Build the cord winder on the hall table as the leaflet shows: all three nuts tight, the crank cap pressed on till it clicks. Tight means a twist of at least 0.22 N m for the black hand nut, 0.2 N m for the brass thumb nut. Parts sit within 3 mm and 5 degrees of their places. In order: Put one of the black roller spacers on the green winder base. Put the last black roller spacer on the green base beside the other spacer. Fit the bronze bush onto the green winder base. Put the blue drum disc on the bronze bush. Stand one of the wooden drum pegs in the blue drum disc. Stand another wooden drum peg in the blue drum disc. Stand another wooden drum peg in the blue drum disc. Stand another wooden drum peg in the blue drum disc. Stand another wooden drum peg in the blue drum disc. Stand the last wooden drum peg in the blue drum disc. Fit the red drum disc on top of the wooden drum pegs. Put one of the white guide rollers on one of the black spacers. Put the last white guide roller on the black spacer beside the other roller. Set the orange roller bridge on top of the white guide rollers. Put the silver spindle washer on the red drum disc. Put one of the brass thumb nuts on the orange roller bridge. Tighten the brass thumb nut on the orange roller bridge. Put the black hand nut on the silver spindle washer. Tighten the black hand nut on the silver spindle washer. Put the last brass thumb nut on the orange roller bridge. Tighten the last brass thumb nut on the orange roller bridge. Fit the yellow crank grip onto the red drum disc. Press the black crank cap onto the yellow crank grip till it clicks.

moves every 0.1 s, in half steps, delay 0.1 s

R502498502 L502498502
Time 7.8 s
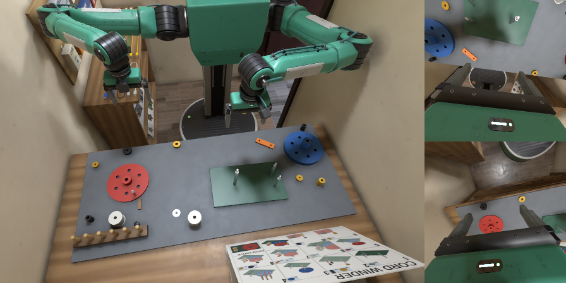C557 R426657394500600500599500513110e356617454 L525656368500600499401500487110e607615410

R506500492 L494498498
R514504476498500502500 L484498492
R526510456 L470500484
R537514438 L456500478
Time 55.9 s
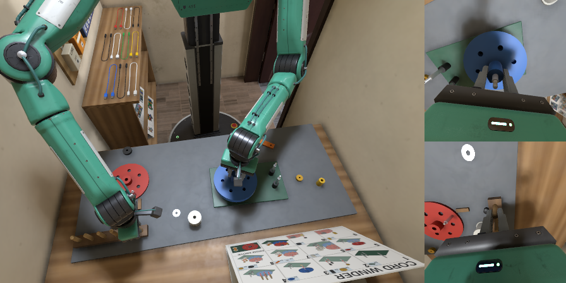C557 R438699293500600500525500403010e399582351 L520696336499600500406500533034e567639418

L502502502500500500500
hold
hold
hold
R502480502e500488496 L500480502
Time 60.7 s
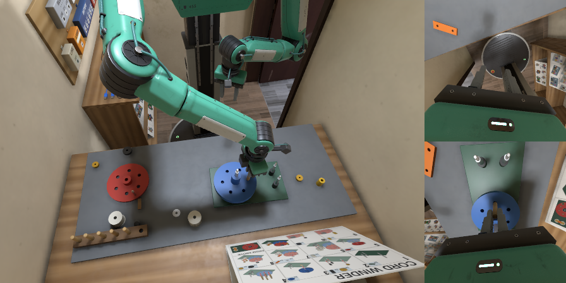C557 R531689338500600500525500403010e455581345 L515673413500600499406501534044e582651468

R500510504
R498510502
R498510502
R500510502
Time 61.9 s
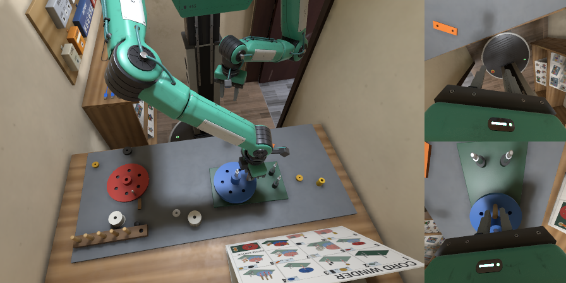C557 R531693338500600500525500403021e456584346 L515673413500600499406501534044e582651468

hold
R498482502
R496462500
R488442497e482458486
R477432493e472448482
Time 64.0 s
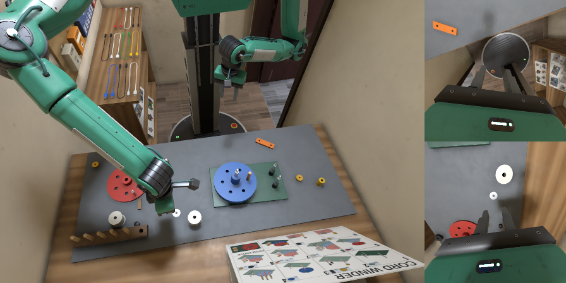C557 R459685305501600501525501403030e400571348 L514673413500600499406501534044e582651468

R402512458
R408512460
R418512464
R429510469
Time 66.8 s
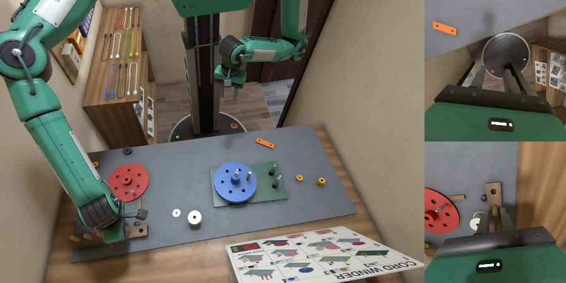C557 R428699291500600500525500403011e396582352 L514673413501600499406501534044e582651468

hold
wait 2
R502478502
R503458504
R513446510
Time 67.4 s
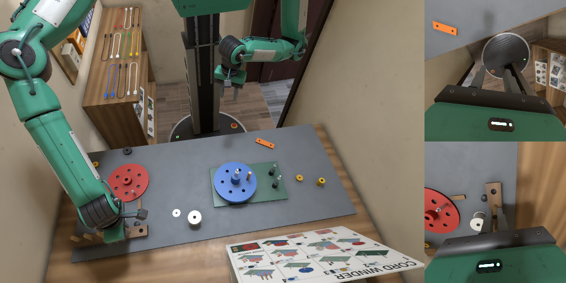C557 R429697291500600500525500403010e394579352 L514673413501600499406501534044e582651468

R526450519
R551460530
R571474543
R588480551e524480485
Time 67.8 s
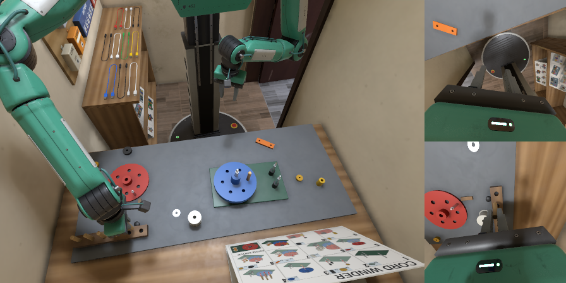C557 R436688296500600500525500403010e392572352 L514673413501600499406501534044e582651468

R594482558e528480483
R600480559e534484482
R597482560e538490483
R599480561e545490481
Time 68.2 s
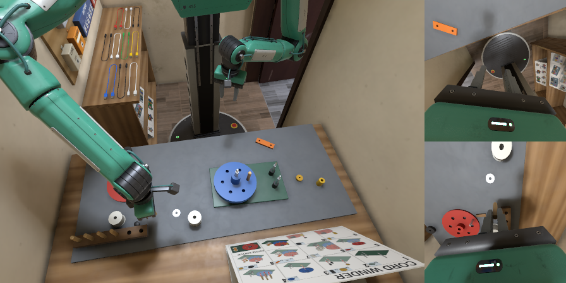C557 R456684307500600500525500403010e399569348 L514673413501600499406501534044e582651468

R598482558e549492482
R596480556e555494481
R598480558e561496481
R597482560e562500484
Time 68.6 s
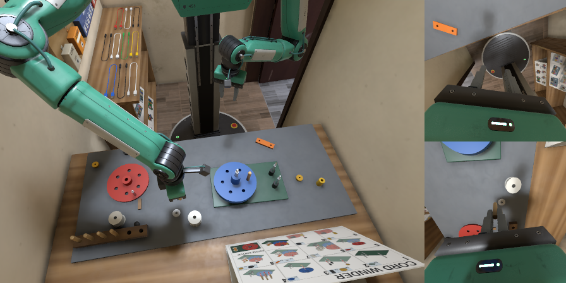C557 R476681319500600500525500403010e410567344 L514673413501600499406501534044e582651468

R598482558e566504486
R596482558e572502487
R598482558
R596482558
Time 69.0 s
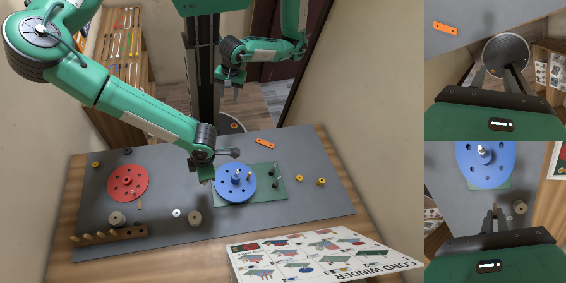C557 R496677331499600500525500403010e425567341 L514673413501600499406501534044e582651468

R596484558
R586496553
R571512545
R556534535
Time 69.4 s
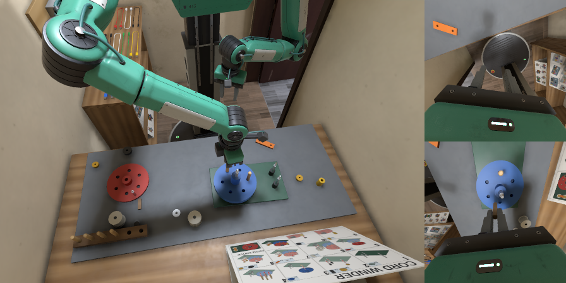C557 R515676342499600500525500403010e440570341 L515673413500600499406501534044e582651468

R543550525
R530550520e545536512
R518538514
R509520507
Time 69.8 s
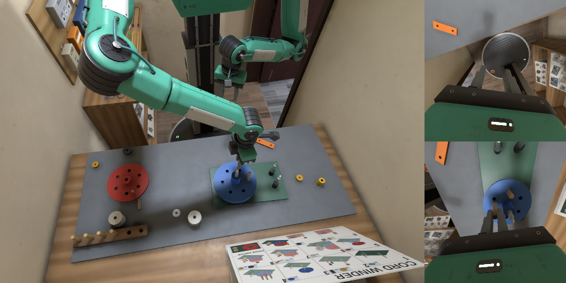C557 R524685347499600500525500403010e449577343 L515673413500600499406501534044e582651468

hold
hold
hold
hold
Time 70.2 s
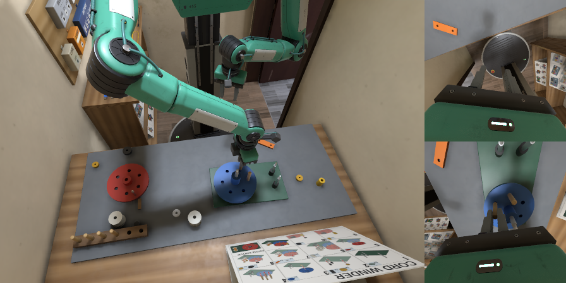C557 R524687348499600500525500403010e450578343 L515673413500600499406501534044e582651468

R498498502
R496498501
hold
hold
hold
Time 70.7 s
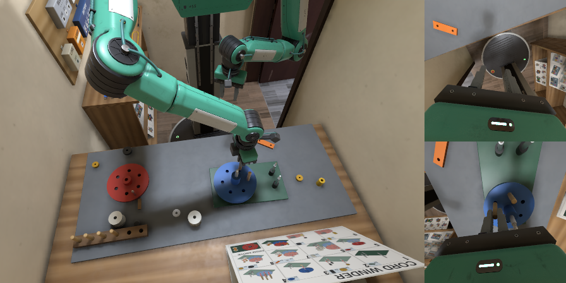C557 R524687347499600500525500403010e449578343 L515673413500600499406501534044e582651468

R500500500
R500504500
R500508502
R500510502
R500510502
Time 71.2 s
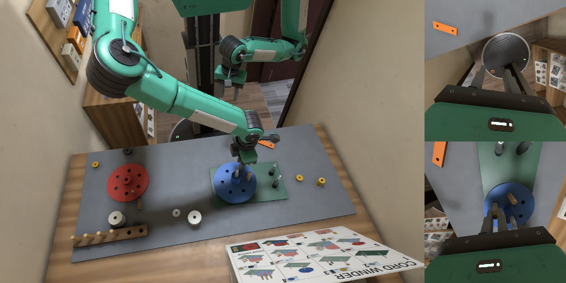C557 R524689347499600500525500403010e450579344 L515673413500600499406501534044e582651468

R498510500
R498508500
R500508502
R500510502
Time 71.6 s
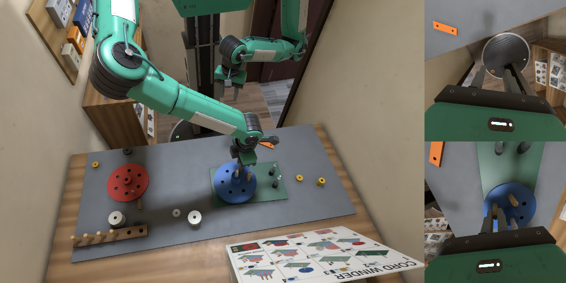C557 R524691347500600500525500403010e450581344 L515673413500600499406501534044e582651468

R498510502500500500511
R498506502
hold
R500498502
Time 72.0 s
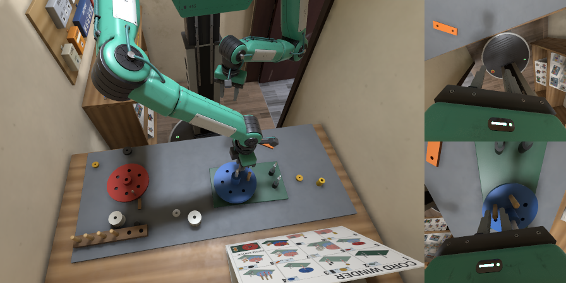C557 R524693347499600500525500403021e450582345 L515673413500600499406501534044e582651468

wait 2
R500480502
R498462502
R492440497
R483428494
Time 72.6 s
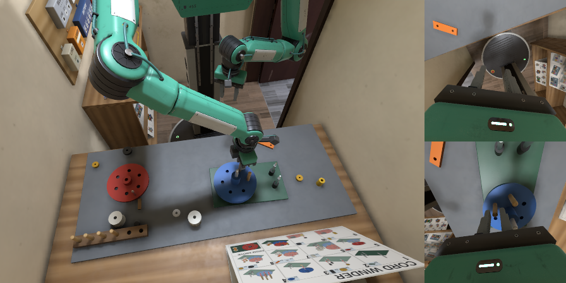C557 R524688347499600500525500403021e448577343 L515673413500600499406501534044e582651468

R470436484500502500500
R453458476500504500509
R434480466500506500500
R416498459500506500500e430484497
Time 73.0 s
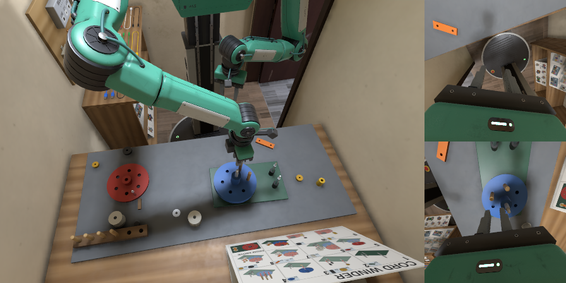C557 R516676343500600499523499403030e437570341 L515673413500600499406501534044e582651468

R407508452500506500500e427490501
R407512452500506500500e427496505
R407512452500506500500e431500508
R405512452500506500500e432498510
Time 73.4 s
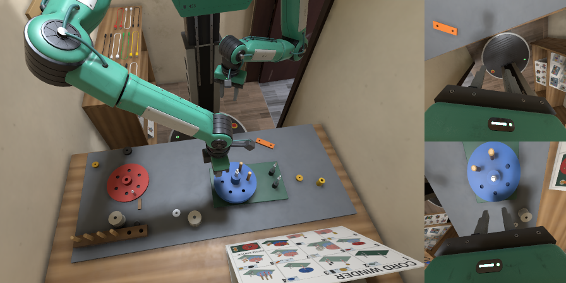C557 R497678333500600500518500402030e421568342 L514673413500600499406501534044e582651468

R405512452500508500500
R407512452500508500500
R407512450500506500500
R407512450500506500500
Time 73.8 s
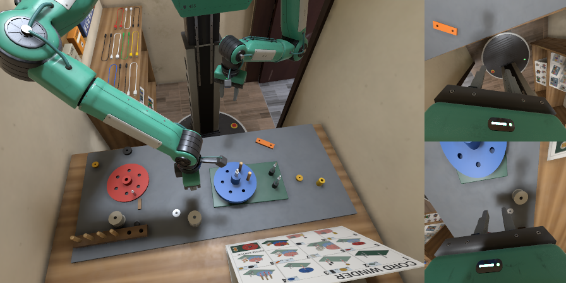C557 R477681322500600500513500401030e407568345 L514673413500600499406501534044e582651468

R409512452500506502500
R407512452500506502500e458504517
R409512452500508500500e464504516
R407512450498508500500
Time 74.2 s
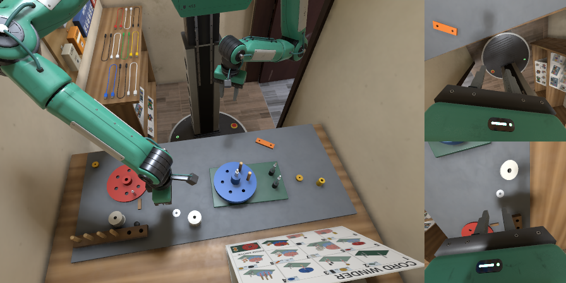C557 R457684311500600500509500400030e397569349 L514673413500600499406501534044e582651468

R409512452498506500500
R407512452500506500500
R407510452500506500500
R409510452500506502500
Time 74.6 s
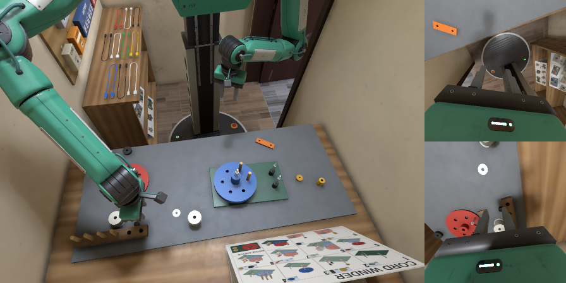C557 R438687300501600501504501400030e390572353 L514673413501600499406501534044e583651468

R423508458498506502500
R434508466498506500500
R449504474
R466502484500502500500
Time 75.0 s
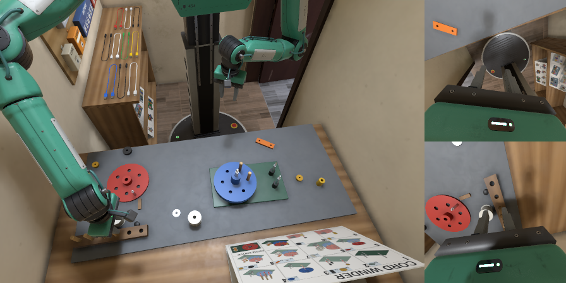C557 R422690291501600500500500400030e387576355 L514673413501600499406501534044e583651468

R483500492
hold
hold
R502496502
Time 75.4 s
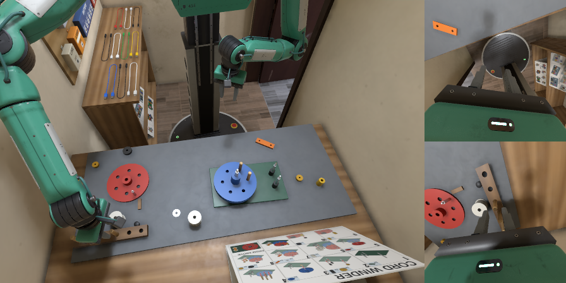C557 R418690289501600501499501400030e387577355 L514673413501600499406501534044e583651468

hold
hold
R502496502
R504496502
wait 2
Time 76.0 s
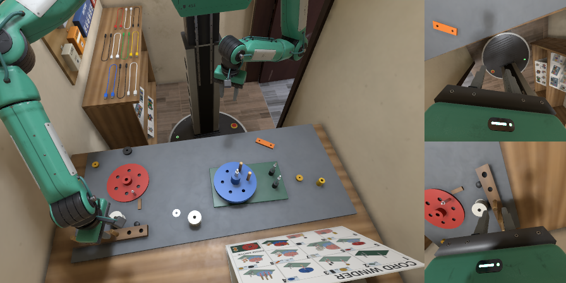C557 R418690289501600500499500400030e387576355 L514673413501600499406501534044e583651468

hold
R500508502
R498518502
R498528504
R498532502
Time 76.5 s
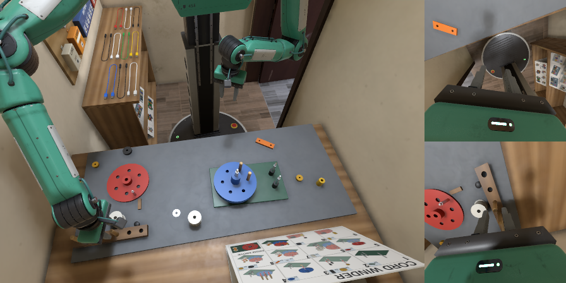C557 R418694289501600500499500400030e389579355 L514673413501600499406501534044e583651468

R498530504500500502500
R500520502
hold
hold
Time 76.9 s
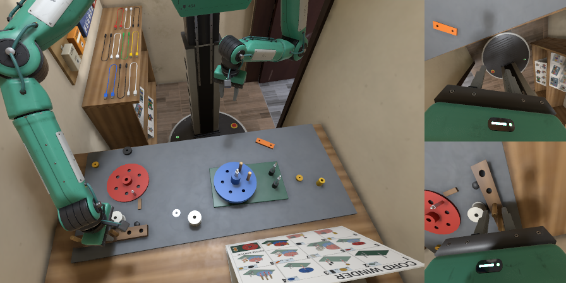C557 R418699289500600501499501400030e392583355 L514673413501600499406501534044e583651468

hold
R502498502500500500470
R502498502
hold
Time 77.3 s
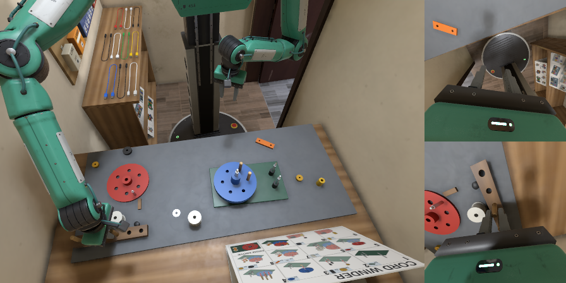C557 R418699289500600501499501400011e392583355 L514673413501600499406501534044e583651468

hold
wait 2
R502480502e496484498
R504462502e488470497
R511450505e484464498
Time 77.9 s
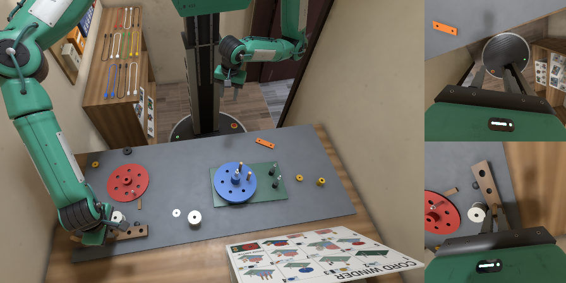C557 R418697289500600500499500400010e390580354 L514673413501600499406501534044e582651468

R523450511e491466495
R546462518
R567480526
R589490531500500500500
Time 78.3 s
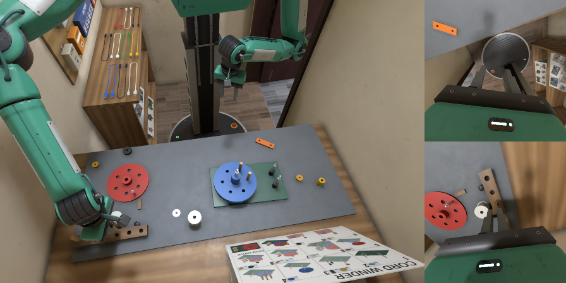C557 R424689292500600500499500400010e389573353 L514673413501600499406501534044e582651468

R601492535
R606492537
R604492539
R604492537
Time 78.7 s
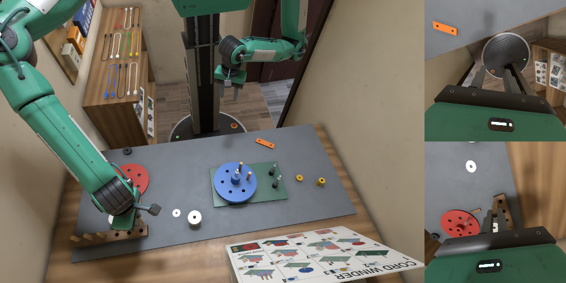C557 R445687299500600500499500400010e397572349 L514673413501600499406501534044e582651468

R604492537e561496475
R604492537
R606492537
R602494537
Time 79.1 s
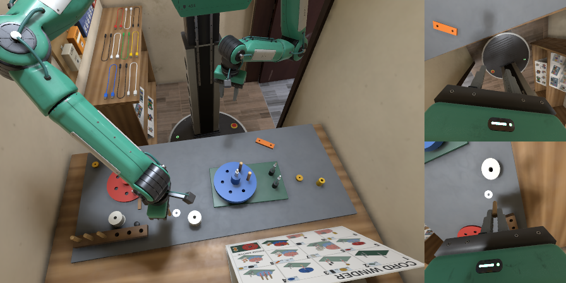C557 R467686306500600500499500400010e409571345 L514673413501600499406501534044e582651468

R602494537
R602494537
R604494537
R604496537e582508492
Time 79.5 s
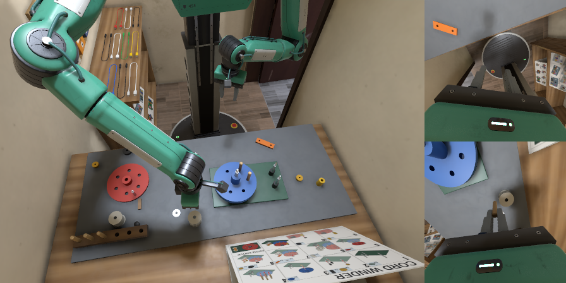C557 R488685314500600500499500400010e424573342 L514673413501600499406501534044e582651468

R604496539
R602496537
R600498537
R591502533
